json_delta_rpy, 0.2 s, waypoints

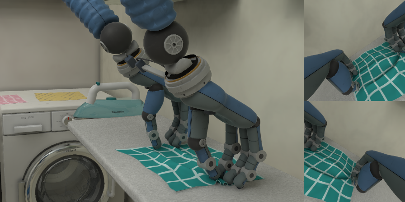R 792 -332 903, 0 0 -100, 100 -4 0, 0, tips 29 72 190, 37 90 196, 7 96 196, -22 100 193. L 802 -83 907, 0 0 -100, -100 4 0, 31, tips 27 -45 198, 37 -101 200, 7 -103 199, -22 -104 193. Camera 348 -928 1189, 42 89 -18, 90 -43 3

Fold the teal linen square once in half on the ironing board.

{"right": {"position": {"x": 0.0, "y": 0.2, "z": -2.6}, "rotation": {"roll": 0.0, "pitch": 0.1, "yaw": 0.0}, "thumb": {"thumb_x": 1.0, "thumb_y": 8.5, "thumb_z": -2.0}, "index": {"index_x": -1.1, "index_y": -9.5, "index_z": -2.0}, "middle": {"middle_x": 0.0, "middle_y": -3.9, "middle_z": 0.0}, "ring": {"ring_x": 0.0, "ring_y": -4.5, "ring_z": 0.0}}, "left": {"position": {"x": -0.1, "y": 0.0, "z": -2.8}, "grip": 0.15, "thumb": {"thumb_x": 0.0, "thumb_y": -4.1, "thumb_z": 0.0}, "index": {"index_x": 0.0, "index_y": 5.0, "index_z": -0.1}, "middle": {"middle_x": 0.0, "middle_y": 4.1, "middle_z": 0.0}, "ring": {"ring_x": 0.0, "ring_y": 4.0, "ring_z": 0.0}}}
